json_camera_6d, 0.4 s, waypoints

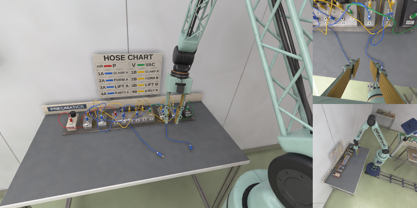R 85 81 914, -12 92 38, 98 6 18, 45. Base. Camera 721, 5 -83 -56
{"arm": {"position": [0.085, 0.081, 0.914], "rotation": [-0.143, -0.397, 0.907, 0.982, 0.058, 0.180], "gripper": 0.045}, "base": [0.000, 0.000, 0.000]}

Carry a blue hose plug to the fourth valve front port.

{"arm": {"position": [0.177, 0.142, 0.909], "rotation": [-0.102, 0.067, 0.993, 0.995, 0.031, 0.100], "gripper": 0.045}, "base": [0.000, 0.000, 0.000]}
